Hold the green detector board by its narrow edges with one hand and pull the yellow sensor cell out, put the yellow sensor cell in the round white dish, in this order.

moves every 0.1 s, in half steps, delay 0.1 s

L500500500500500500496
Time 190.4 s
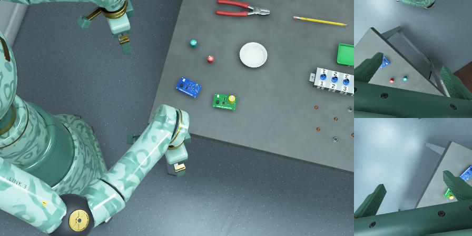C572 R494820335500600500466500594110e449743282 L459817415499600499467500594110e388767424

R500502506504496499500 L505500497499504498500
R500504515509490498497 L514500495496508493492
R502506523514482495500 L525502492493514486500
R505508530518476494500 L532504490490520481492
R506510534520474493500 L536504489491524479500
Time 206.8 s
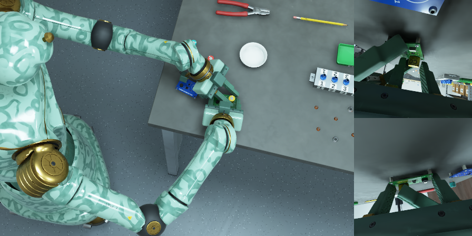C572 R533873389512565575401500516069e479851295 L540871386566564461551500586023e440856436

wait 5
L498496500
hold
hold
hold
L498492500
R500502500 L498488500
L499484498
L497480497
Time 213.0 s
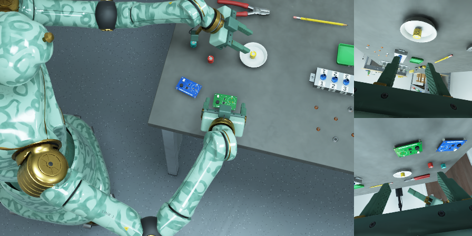C572 R531849378512565575401500516090e481839285 L550851425576564486518500598050e444846447

L494484500
hold
hold
hold
hold
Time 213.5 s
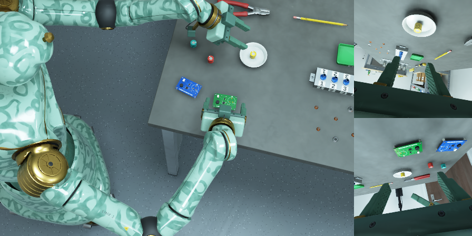C572 R531849378512565575401500516090e481839285 L549847426576564486518500598050e445846448

hold
hold
hold
hold
hold
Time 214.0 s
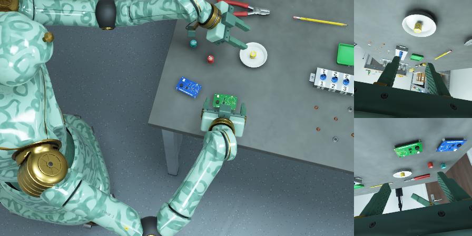C572 R531849378512565575401500516090e481839285 L549847426576564486518500598050e445846448

done
